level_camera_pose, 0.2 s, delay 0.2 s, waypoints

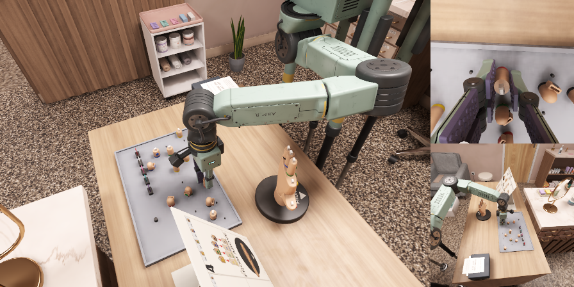R -44 621 436, 0 100 0, 45 0 -89, 15. Base. Camera 658, -3 74 67, 100 3 0
R489655359500600500545500411015 B500500500

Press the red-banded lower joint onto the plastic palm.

R493643356500600500533500406000
